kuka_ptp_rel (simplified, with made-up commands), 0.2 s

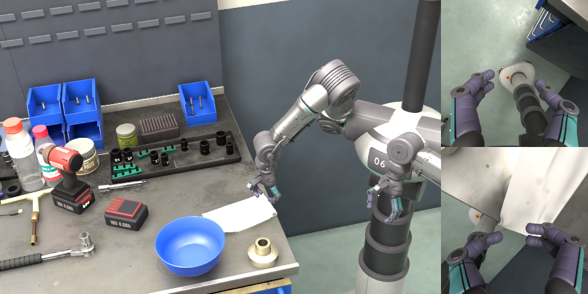R joints 147 -15 -29 121 -142 40 -134, 282 -265 64, 0 -7 -100, -9 -99 7, 23, tips 0 -18 84, 8 16 84, -8 16 85. L joints 101 26 106 125 96 96 -11, 260 30 132, 23 -13 -97, -35 -94 5, 45, tips 0 29 96, 8 -27 97, -8 -28 97. Torso joints 316. Camera 1176 256 985, -66 -48 -58, -55 83 -7

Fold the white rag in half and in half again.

R: PTP_REL {A1 -0.65, A2 2.03, A3 -3.64, A4 -5.30, A5 -0.85, A6 6.70, A7 3.63}
R: GRIP(22.7)
L: GRIP(45.4)
